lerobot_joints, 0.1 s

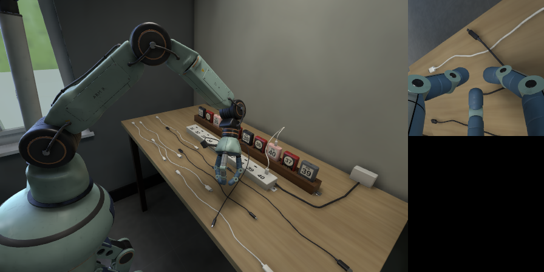R joints 15 36 91 -33 70 -28, 403 -256 105, -44 -44 -78, 71 37 -60, 20, tips 0 -18 146, 16 9 147, -16 9 147. Torso joints 278. Base. Camera 29 -621 556, 53 70 -48, 81 -59 3
{"j1.pos": 15.3, "j2.pos": 36.2, "j3.pos": 91.2, "j4.pos": -33.1, "j5.pos": 69.7, "j6.pos": -28.2, "grip.pos": 14, "thumb_x.pos": 0.0, "thumb_y.pos": -17.8, "thumb_z.pos": 146.3, "index_x.pos": 15.7, "index_y.pos": 9.1, "index_z.pos": 147.1, "middle_x.pos": -15.7, "middle_y.pos": 8.8, "middle_z.pos": 146.8, "t1.pos": 277.9, "forward.pos": 0.0, "left.pos": 0.0, "turn_left.pos": 0.0}

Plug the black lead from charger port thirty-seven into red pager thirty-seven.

{"j1.pos": 18.4, "j2.pos": 43.4, "j3.pos": 86.0, "j4.pos": -32.1, "j5.pos": 75.1, "j6.pos": -32.4, "grip.pos": 14, "thumb_x.pos": 0.0, "thumb_y.pos": -17.6, "thumb_z.pos": 146.9, "index_x.pos": 15.0, "index_y.pos": 8.8, "index_z.pos": 146.9, "middle_x.pos": -15.4, "middle_y.pos": 9.2, "middle_z.pos": 146.8, "t1.pos": 277.9, "forward.pos": 0.0, "left.pos": 0.0, "turn_left.pos": 0.0}
